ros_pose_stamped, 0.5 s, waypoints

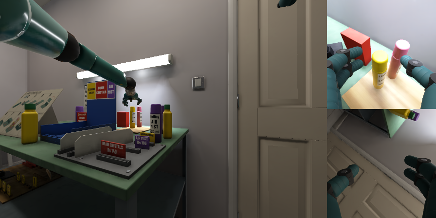R 447 -18 313, 59 59 -55, 0 68 74, 73, tips 0 -46 146, 12 44 146, -12 45 147. L 631 758 193, 56 71 -43, 79 -62 1, 60, tips 0 39 145, 12 -38 147, -12 -38 147. Base. Head 40 0. Camera 165 58 152, 76 65 0, 65 -76 0
right_pose: {position: {x: 0.4468, y: -0.0183, z: 0.3134}, orientation: {x: 0.126, y: 0.871, z: 0.382, w: 0.282}}
right_gripper: {position: 0.0727}
right_thumb: {thumb_x: 0.0000, thumb_y: -0.0455, thumb_z: 0.1458}
right_index: {index_x: 0.0115, index_y: 0.0439, index_z: 0.1465}
right_middle: {middle_x: -0.0115, middle_y: 0.0447, middle_z: 0.1469}
left_pose: {position: {x: 0.6305, y: 0.7576, z: 0.1929}, orientation: {x: -0.758, y: -0.371, z: -0.483, w: 0.233}}
left_gripper: {position: 0.0599}
left_thumb: {thumb_x: 0.0000, thumb_y: 0.0392, thumb_z: 0.1452}
left_index: {index_x: 0.0115, index_y: -0.0378, index_z: 0.1467}
left_middle: {middle_x: -0.0115, middle_y: -0.0378, middle_z: 0.1467}
base: {forward: 0.0000, left: 0.0000, turn_left: 0.000}
head: {pan: 0.706, tilt: -0.001}

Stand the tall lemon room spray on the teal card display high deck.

right_pose: {position: {x: 0.4470, y: -0.0183, z: 0.3134}, orientation: {x: 0.126, y: 0.871, z: 0.382, w: 0.282}}
right_gripper: {position: 0.0728}
right_thumb: {thumb_x: 0.0000, thumb_y: -0.0461, thumb_z: 0.1457}
right_index: {index_x: 0.0115, index_y: 0.0445, index_z: 0.1469}
right_middle: {middle_x: -0.0115, middle_y: 0.0441, middle_z: 0.1465}
left_pose: {position: {x: 0.6438, y: 0.7741, z: 0.1562}, orientation: {x: -0.755, y: -0.382, z: -0.476, w: 0.238}}
left_gripper: {position: 0.0507}
left_thumb: {thumb_x: 0.0000, thumb_y: 0.0342, thumb_z: 0.1452}
left_index: {index_x: 0.0115, index_y: -0.0328, index_z: 0.1467}
left_middle: {middle_x: -0.0115, middle_y: -0.0328, middle_z: 0.1467}
base: {forward: 0.0000, left: 0.0001, turn_left: 0.000}
head: {pan: 0.707, tilt: 0.001}
